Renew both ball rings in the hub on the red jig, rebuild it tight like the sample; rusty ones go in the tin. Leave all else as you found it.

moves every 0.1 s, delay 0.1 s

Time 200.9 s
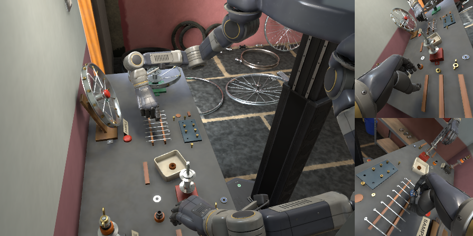C540 R477678451508600504531501405011t518529606i518565607m507544563r490542556l478541551e518649519 L508668337489599513564517425034t515479625i521429626m504430625r488429622l472428609e603626323

R522480447499519499500e498510483 Lt501491498i500505499m500503499
R522481447500519500500e494507481 Lt500498500i501500500m499500500
R522481446500518500500e488504479 Li500499500
R523481446499518500500e483502476 Li500498500m500499500
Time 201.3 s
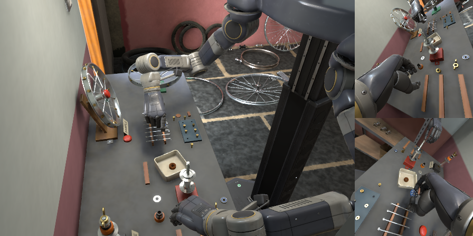C540 R487670427509600501504501400011t518529606i518565607m507544563r490542556l478541551e515652511 L508668337489598513564517425028t515475624i521431625m504431625r488430622l472428609e603626323

R522480447499518500500e479499472 Lt500501500
R522480447499519500500e475495466
R522481446499519500500e473491459
R523481446500518500500
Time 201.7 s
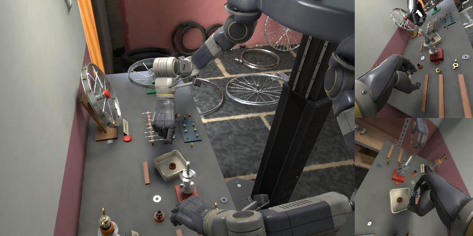C540 R495663406509600499480501402011t518529606i518565607m507544563r490542556l478541551e504649496 L508668337489598513564517425030t515476624i521431625m504431625r488430622l472428609e603626323

R522483449500518500500
R520486453499517500500
R517491463499513500500
R512497476499509500500
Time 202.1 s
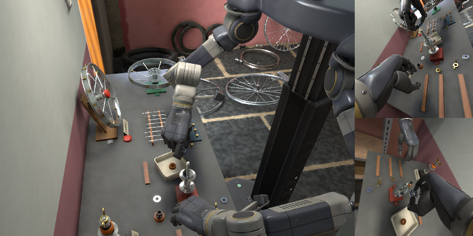C540 R504656382508600497455501411011t518529606i518565607m507544563r490542556l478541551e497644474 L508668337489598513564517425030t515476624i521431625m504431625r488430622l472428609e603626323

R507500488499505500500
hold
R500500501
hold
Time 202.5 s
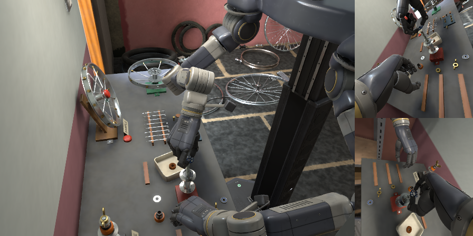C540 R506656379508600496451500413011t518529606i518565607m507544563r490542556l478541551e497643470 L508668337489598513564517425030t515476624i521431625m504431625r488430622l472428609e603626323

hold
hold
hold
R500499503 L500499502
hold
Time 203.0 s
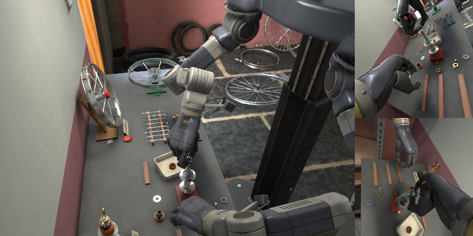C540 R506656379508600496451500413011t518529606i518565607m507544563r490542556l478541551e497643471 L508668337489598513564517425030t515476624i521431625m504431625r488430622l472428609e603626323

hold
hold
R500503501 L502506507499492499500
R500505501 L503513514498482498500e521507504
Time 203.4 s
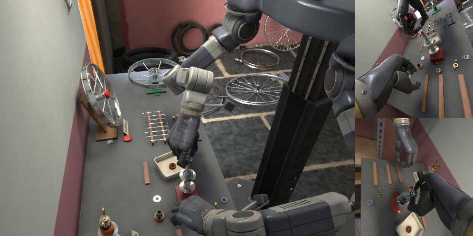C540 R505657379508600496451500413011t518529606i518565607m507544563r490542556l478541551e498644471 L508669338489599512568516428030t515476624i521431625m504431625r488430622l472428609e605627323

R500505501 L505519520497473497500e527508505
R500504502 L506522523497468497500e526507506
R500504502 L505523524498467497500e519508506
R500504501 L504522523499469496500e510512508
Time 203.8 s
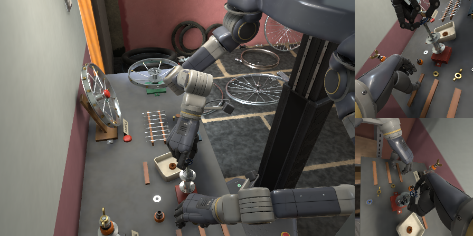C540 R505659379508600496451500413011t518529606i518565607m507544563r490542556l478541551e498645472 L510679347491599504593510464030t515476624i521431625m504431625r488430622l472428609e615630326

R500509501 L504523523499470496500e503524515
R500516501e504505506 L503525522499469496500
R501521501e506507508 L503523518499472497500
R501523501 L502520513499479498500
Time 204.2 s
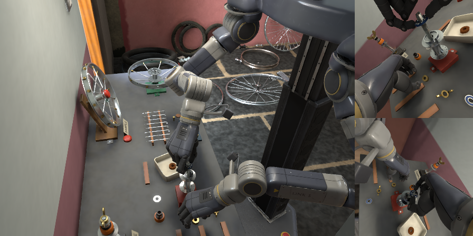C540 R505666379508600496451500413011t518529606i518565607m507544563r490542556l478541551e500647474 L512690356496600500599504510030t515476624i521431625m504431625r488430622l472428609e616643335

R501520501 L502514507499487499500
R500514501 L501506503
R500507501t500503499i501497499 L501501500500499500500
R501502501t500499500i500499500
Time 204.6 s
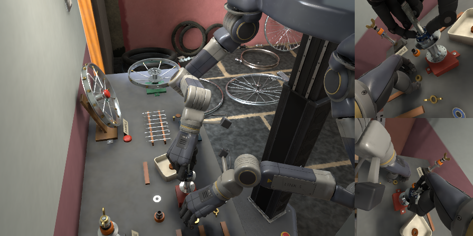C540 R505672379508600496451500413011t518529606i518565607m507544563r490542556l478541551e503650477 L512693357496600499598504518030t515476624i521431625m504431625r488430622l472428609e616649341

Rt500498500i500502500
Rt500497500i500503500
Rt499496500i499504500
Rt499496500i499504500
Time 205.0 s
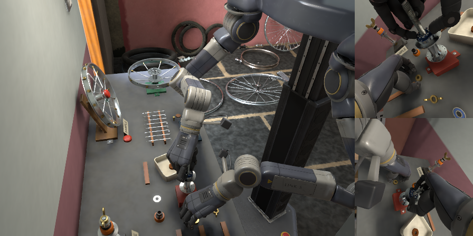C540 R505672379508600496451500413016t517525606i517569607m507544563r490542556l478541551e504650477 L512693357496600499598504518030t515476624i521431625m504431625r488430622l472428609e616649341

Ri499504500
Ri500502500m500500502r500499502l500499501
Rm500500506r500499504l500499503
Rl501498504
